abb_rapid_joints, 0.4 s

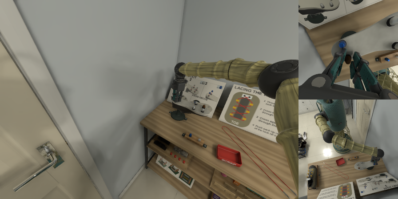R joints 112 5 56 64 -56 -74 -79, 901 81 176, 0 -1 -100, -80 -59 0, 22. Torso joints 604. Camera 133 30 671, 78 28 -56, 34 -94 0
MoveAbsJ [111.8,5.1,55.5,64.3,-55.6,-73.5,-79.2], vmax, fine, tool0;
g_MoveTo 22.4;
Set_torso [604.0];

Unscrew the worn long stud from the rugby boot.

MoveAbsJ [115.2,2.4,48.1,64.4,-47.9,-69.8,-31.6], vmax, fine, tool0;
